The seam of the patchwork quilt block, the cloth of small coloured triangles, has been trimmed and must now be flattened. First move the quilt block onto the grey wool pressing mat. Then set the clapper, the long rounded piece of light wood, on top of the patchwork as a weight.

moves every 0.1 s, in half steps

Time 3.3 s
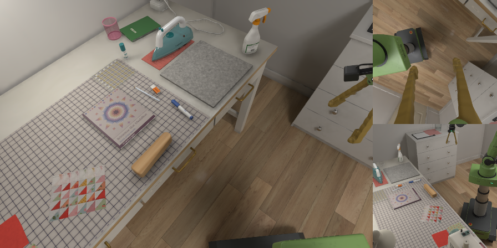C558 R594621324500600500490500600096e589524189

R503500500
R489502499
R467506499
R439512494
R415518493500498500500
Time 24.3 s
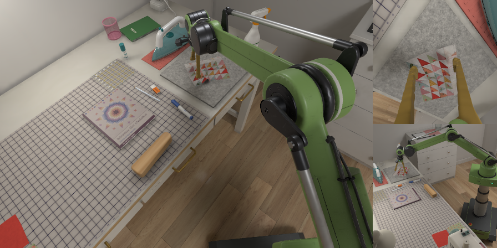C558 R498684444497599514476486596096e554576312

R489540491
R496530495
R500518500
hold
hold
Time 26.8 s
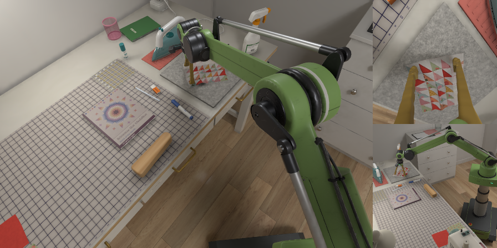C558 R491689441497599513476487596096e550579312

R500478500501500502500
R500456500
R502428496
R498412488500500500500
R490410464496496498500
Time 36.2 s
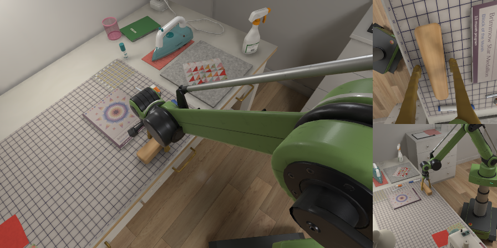C558 R460690346499600500423499563077e541544267

R503498500500500500460
R503498500500500500460
R503498500500500500460
R503498500500500500460
R503498500500500500490
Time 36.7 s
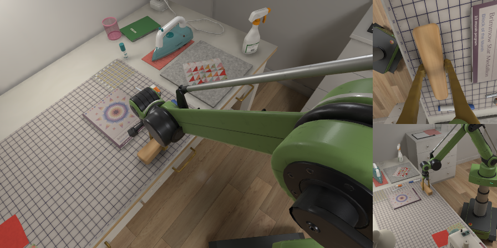C558 R460690346499600501423499563050e541544267

R503498500500500500490
R501498502500500500490
hold
hold
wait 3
R503478500
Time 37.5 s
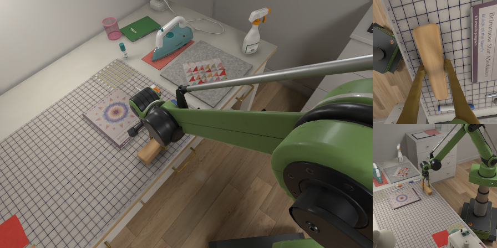C558 R460690346499600501423499563049e541544267

R503454503
R510428515
R519418531498502501500
R531430558498508501500
R541452578501512502500
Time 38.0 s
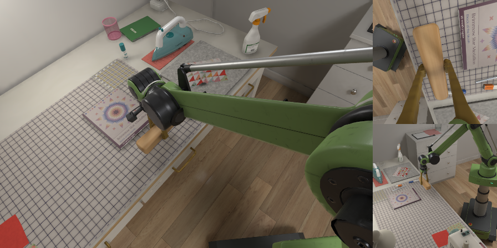C558 R464674353499600500424500565049e548540264

R548476593501516502500
R552490598502518499500
R550496599502520499500
R549498598502522499500
R552498598502522499500
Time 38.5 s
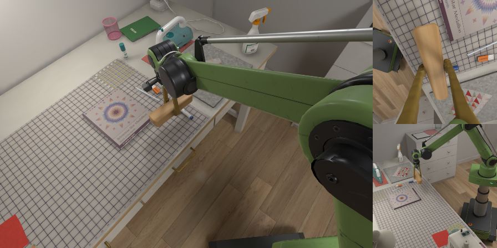C558 R476671378499600500436500577049e550545276

R553498599501522502500
R550498599501522502500
R550496596502524499500
R549498598502524499500
R550500599503522500500
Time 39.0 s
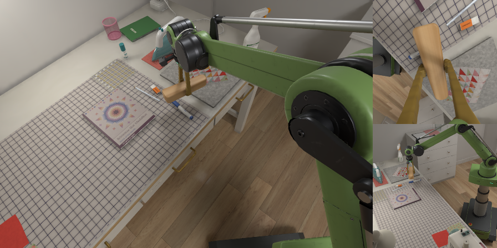C558 R488672404500600500454500589049e553554290

R553498599503522500500
R550498596502522499500
R550498596500520500500
R552500598501518502500
R550506596503516500500
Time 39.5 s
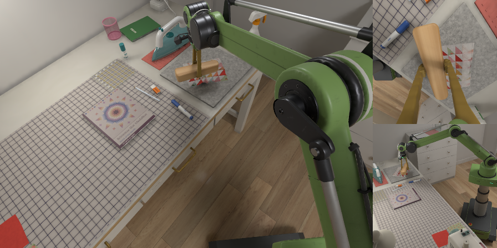C558 R501672430499600500471500596049e556568306

R545514590503514500500
R537538574
R528560552
R515562527
R506546510
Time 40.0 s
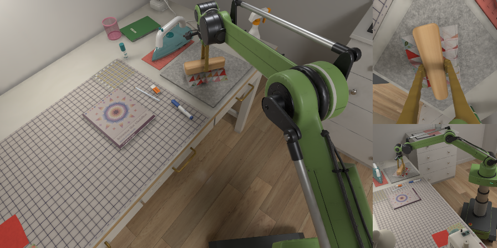C558 R509682447499600501477499597049e557584318

R503528500
R502520499500502500500
R502508499
hold
hold
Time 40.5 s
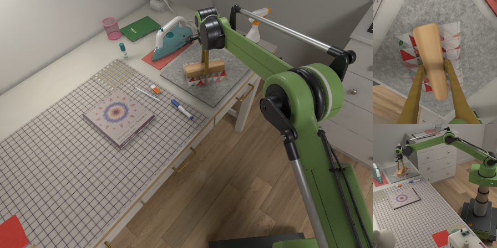C558 R509688447499600501478499598049e557586319

R503498500
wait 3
R502496499
hold
hold
R503498500
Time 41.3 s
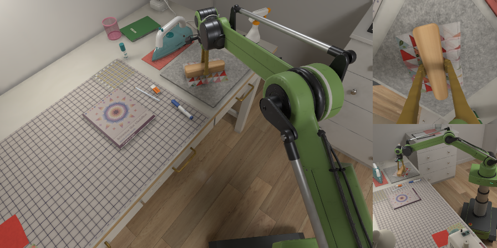C558 R509688447499600501478499598049e557586319

R503498500500500500530
hold
hold
hold
hold
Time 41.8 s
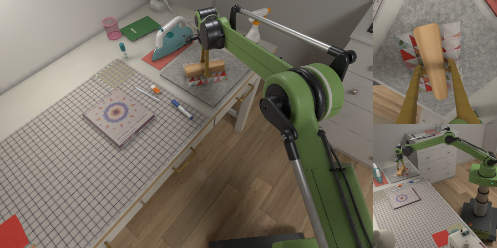C558 R510687447500600501478499598074e557586319

hold
hold
hold
R503496500
R501480502
R501460502
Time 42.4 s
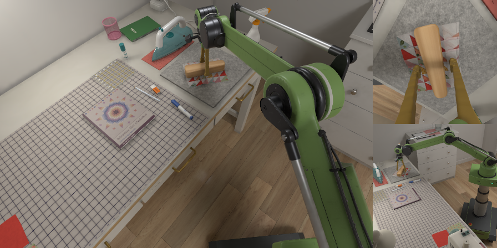C558 R509685447500600501478499598080e557585319

R502436499
R505420493
R510412484
R514414473
R516426463
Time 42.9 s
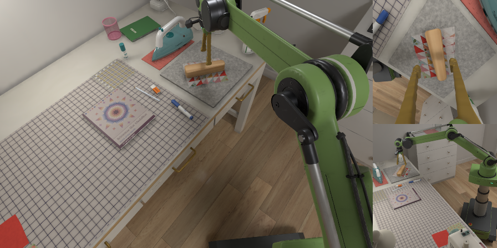C558 R511664443500600501478499598080e559576313

R516440460
R514456467
R512468477
hold
R503494497
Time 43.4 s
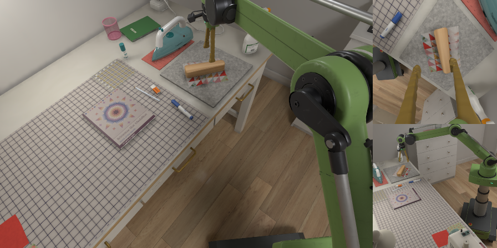C558 R514656436499600501478499598080e562565305

hold
hold
hold
R503500500
hold
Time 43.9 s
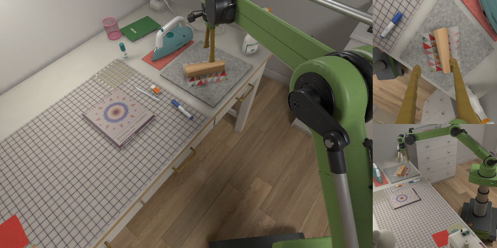C558 R513656437500600501478499598080e562565306

hold
hold
hold
hold
hold
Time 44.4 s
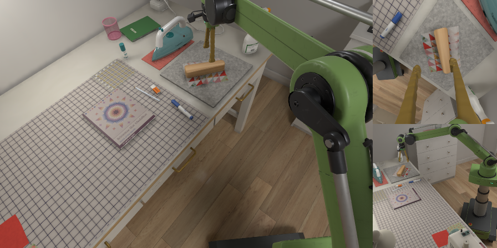C558 R513656437500600501478499598080e562565306

done
